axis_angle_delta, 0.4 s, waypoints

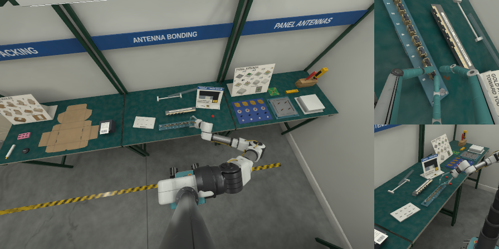R 564 -133 59, 59 32 -74, 59 -80 12, 15, tips 0 -14 199, 12 7 200, -12 7 199. Base. Camera 36 -19 1160, 41 -6 -91, -16 -99 0

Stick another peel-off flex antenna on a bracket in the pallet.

position: 9.0 5.0 -0.2; rotation: -0.52 -0.82 0.24 15.4; thumb: 0.0 0.0 0.0; index: 0.0 0.0 0.0; middle: 0.1 -0.1 0.0
base: 0.0 0.0 0.0
